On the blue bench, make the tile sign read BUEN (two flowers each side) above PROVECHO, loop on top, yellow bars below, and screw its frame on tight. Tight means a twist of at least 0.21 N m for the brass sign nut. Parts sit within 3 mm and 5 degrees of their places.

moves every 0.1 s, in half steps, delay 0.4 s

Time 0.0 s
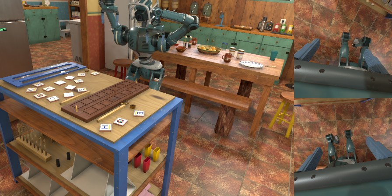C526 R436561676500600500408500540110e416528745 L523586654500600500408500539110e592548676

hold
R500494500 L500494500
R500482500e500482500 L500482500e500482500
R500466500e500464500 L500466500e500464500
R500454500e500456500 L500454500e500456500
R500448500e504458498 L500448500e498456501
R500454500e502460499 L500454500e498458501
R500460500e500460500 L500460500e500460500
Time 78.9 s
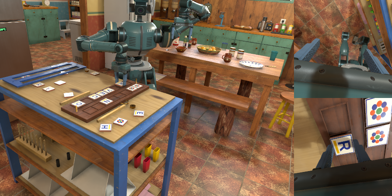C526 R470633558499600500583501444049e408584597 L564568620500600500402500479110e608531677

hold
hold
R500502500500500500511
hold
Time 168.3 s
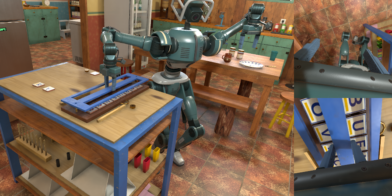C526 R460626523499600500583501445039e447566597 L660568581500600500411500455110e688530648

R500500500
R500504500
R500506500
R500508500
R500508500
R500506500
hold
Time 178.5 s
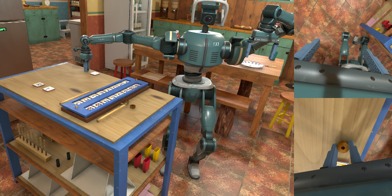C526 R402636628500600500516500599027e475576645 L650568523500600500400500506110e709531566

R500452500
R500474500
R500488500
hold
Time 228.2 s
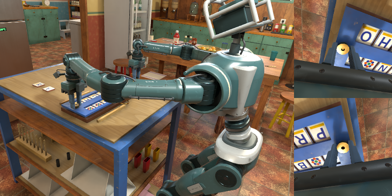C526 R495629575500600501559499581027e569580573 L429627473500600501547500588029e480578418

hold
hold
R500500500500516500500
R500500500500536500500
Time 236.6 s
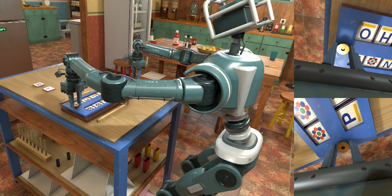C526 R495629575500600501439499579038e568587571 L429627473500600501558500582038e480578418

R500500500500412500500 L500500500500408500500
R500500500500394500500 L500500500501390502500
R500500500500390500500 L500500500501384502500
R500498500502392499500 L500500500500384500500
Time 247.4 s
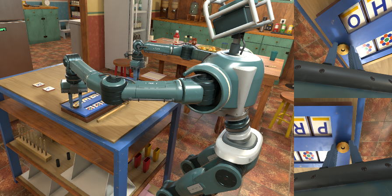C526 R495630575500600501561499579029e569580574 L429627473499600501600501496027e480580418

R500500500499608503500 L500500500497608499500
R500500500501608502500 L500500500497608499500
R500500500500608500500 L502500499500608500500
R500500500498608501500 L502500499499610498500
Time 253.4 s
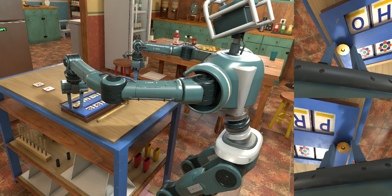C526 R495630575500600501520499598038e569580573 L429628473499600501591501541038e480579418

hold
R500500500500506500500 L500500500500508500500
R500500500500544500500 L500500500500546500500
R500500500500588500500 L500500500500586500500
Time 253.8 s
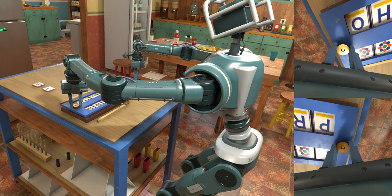C526 R495630575500600501520499598029e569580574 L429628473499600501591500541029e480579418

R500500500500606500500 L500500500500604500500
R500500500500608500500 L500500500498608501500
R500500500500608500500 L500500500497608499500
R500500500499608503500 L500500500499608498500
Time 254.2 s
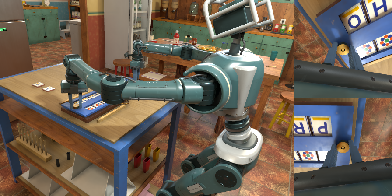C526 R495630575500600501561499580029e569580573 L429628473499600501600501498028e480579418

R500500500499608503500e498514501 L500500500500608500500
R500500500500608500500 L500500500500610500500
R500500500500608500500 L500500500500608500500
R500500500498608501500 L500500500500608500500
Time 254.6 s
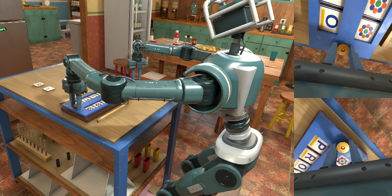C526 R495630575500600501598500520029e569581573 L429628473500600500574500433027e480579418

R500500500499608503500 L500500500499608498500
R500500500501610502500 L500500500499608498500
R500502500500608500500 L500500500498608501500
R500502500500608500500 L500500500498610501500
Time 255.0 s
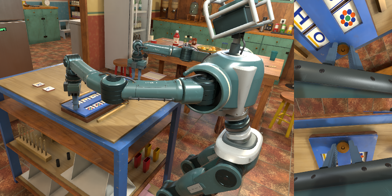C526 R495630575500600501581500442029e569583573 L429628473499600501500501400027e480579418

R500502500500608500500 L500500500498608501500
R500502500500608500500 L500500500497608499500
R500502500500610500500 L500500500497610499500
R500502500499610503500 L500500500500610500500
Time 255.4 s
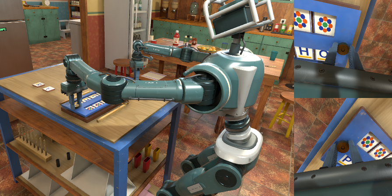C526 R495630575500600501512501401029e569583573 L429628473499600501426500432027e480579418

R500502500499608503500 L500500500500608500500
R500502500498602501500 L500500500500602500500
R500500500500578500500 L500500500500578500500
R500500500500552500500 L500500500500552500500
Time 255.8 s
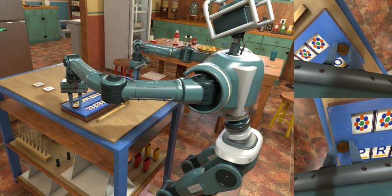C526 R495630575500600501435501424029e569584573 L429628473499600501400499509027e480579418

R500500500500538500500 L500500500498540501500
R500500500500536500500 L500500500498536501500
R500500500500536500500 L500500500499534498500
R500500500500536500500 L500500500499536498500
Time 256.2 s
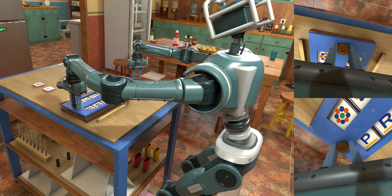C526 R495630575500600501403500474029e569585572 L429628473499600501423499563027e480579418

R500500500500536500500 L500500500500536500500
R500500500500536500500 L500500500500536500500
R500500500498536501500 L500500500500536500500e499492498
R500500500498536501500 L500500500498536501500
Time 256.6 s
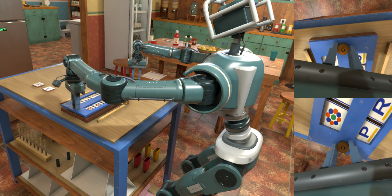C526 R495630575500600501400500502029e569585572 L429628473499600501443499582027e480579418

R500500500500536500500 L500500500498536501500
R500500500500536500500 L500500500500536500500
R500500500500536500500 L500500500499536498500
R500500500500536500500 L500500500499536498500
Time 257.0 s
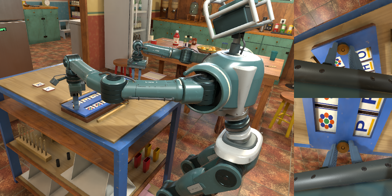C526 R495630575500600500404500529029e569586572 L429628473499600501468499595027e480578418

R500500500500536500500 L500500500500536500500
R500500500500536500500e501510497 L500500500500536500500
R500500500500536500500 L500500500500536500500
R500500500500534500500 L500500500500534500500
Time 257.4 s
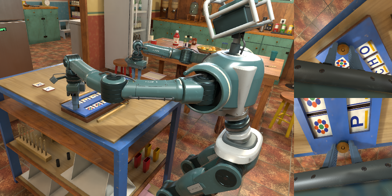C526 R495630575500600501416500554029e569586572 L429628473499600501495499600027e480578418

R500500500500526500500 L500500500498526501500
R500500500500518500500 L500500500498518501500
R500500500500498500500 L500500500500498500500
hold
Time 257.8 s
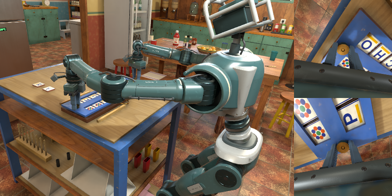C526 R495630575500600501433500574029e568587572 L429628473499600501521499598027e480578418

hold
hold
hold
R500500500500500500510 L500500500500498500511
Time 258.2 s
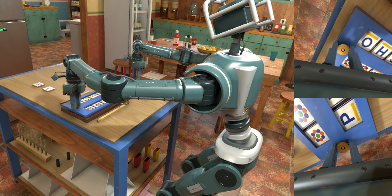C526 R495630575500600501435500576029e568587572 L429628473499600501525500597027e480578418

R500500500500500500509
hold
hold
R500500500500494500500 L500500500500496500500
R500500500500462500500 L500500500500462500500
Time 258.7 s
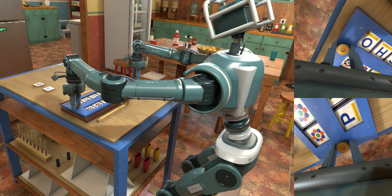C526 R495630575500600501435500576038e568587572 L429628473499600501524500597038e480578418

R500500500500424500500 L500500500500424500500
R500500500500406500500 L500500500500406500500
R500500500500404500500 L500500500502402499500
R500500500500402500500 L500500500503402501500
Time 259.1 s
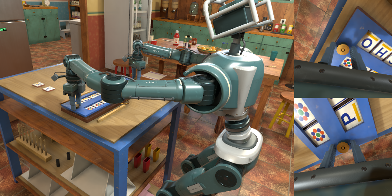C526 R495630575500600501421500561038e568587572 L429628473499600500504500600038e480578418

R500500500500402500500 L500500500500400500500
R500500500500402500500 L500500500500400500500
R500500500500402500500 L500500500500402500500
R500498500502402499500 L500500500500402500500
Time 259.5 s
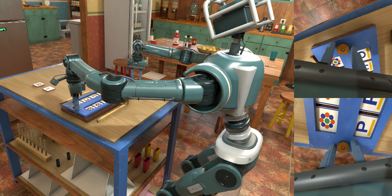C526 R495630575500600501400500492038e569586572 L429628473499600501435499576038e480579418

R500498500500402500500 L500500500500402500500
R500500500500402500500 L500500500500400500500
R501502502500404500500 L500500500501402502500
R500500500500402500500 L500500500501402502500e500494496
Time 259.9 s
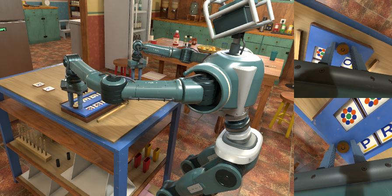C526 R495630575501600501426501433038e569584572 L429628473499600501402499520038e480579418

R500500500500402500500 L500500500500400500500
R500500500500402500500 L500500500502400499500
R500500500500402500500 L500502500502402499500
R500498500500402500500 L500500500500402500500
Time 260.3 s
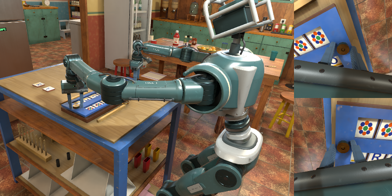C526 R495630575500600501501501400038e569583573 L429628473499600500420500440038e480579418

R500500500500402500500 L500500500500402500500
R500500500500402500500 L500500500500402500500
R500500500502408499480 L500500500500406500480
R500500500500440500500 L500500500500438500500
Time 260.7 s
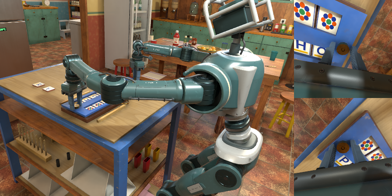C526 R495630575500600501562500421038e569582573 L429628473500600501474501403038e480579418

R500500500500478500500 L500500500500478500500
hold
hold
hold
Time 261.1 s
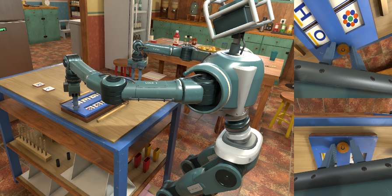C526 R495630575500600501596500474030e569581573 L429628473500600501538501408029e480580418

R500500500500514500500 L500500500500514500500
R500500500500524500500 L500500500500526500500
R500500500500518500500 L500500500500520500500
R500500500500508500500
hold
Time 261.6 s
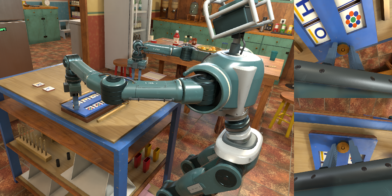C526 R495630575500600501596500473029e569581573 L429628473500600501537501407028e480580418

hold
L500500500500516500500
L500500500500532500500
L500500500500536500500
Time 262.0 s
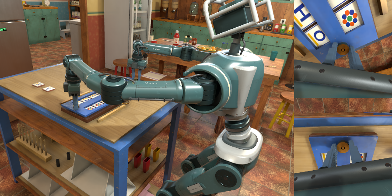C526 R495630575500600501593500463029e569581573 L429628473500600501527501404028e480580418

L500500500500536500500
L500500500500538500500
L500500500500536500500
L500500500500526500500
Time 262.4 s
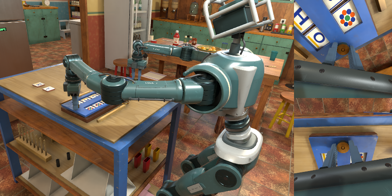C526 R495630575500600501593500462029e569581573 L429628473500600501512501401028e480580418

L500500500500518500500
L500500500500514500500
L500500500500514500500
L500500500500496500500
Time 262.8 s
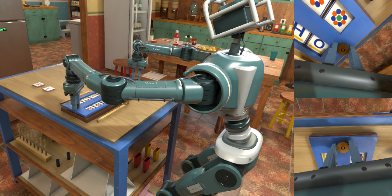C526 R495630575500600501593500462029e569581573 L429628473500600501485501401028e480580418

hold
hold
hold
hold
